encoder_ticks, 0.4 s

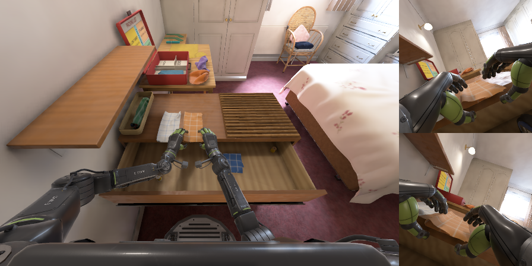R joints 6 -6 -15 78 -60 3 70, 566 -5 703, 67 40 -62, 68 1 74, 59, tips 15 9 124, 21 84 125, 4 84 125, -13 84 122, -28 86 109. L joints 41 33 -88 82 -66 -46 143, 565 78 699, 68 -39 -63, -68 0 -73, 59, tips 15 -10 124, 21 -84 125, 4 -84 125, -13 -85 122, -28 -86 109. Torso joints 343. Base. Head 0 50. Camera 99 1 1307, 64 0 -77, 0 -100 0
2112,1978,1875,2935,1371,2086,2845,59,15,9,124,21,84,125,4,84,125,-13,84,122,-28,86,109,2512,2422,1050,2977,1295,1527,3671,59,15,-10,124,21,-84,125,4,-84,125,-13,-85,122,-28,-86,109,343,0,0,2048,2048,2617

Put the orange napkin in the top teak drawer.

2143,1972,1883,2900,1376,2091,2841,58,15,10,124,21,83,125,4,84,125,-13,84,122,-28,84,109,2524,2406,1058,2943,1293,1548,3684,59,15,-10,124,21,-84,125,4,-83,126,-13,-82,122,-28,-85,109,343,0,0,2048,2046,2618
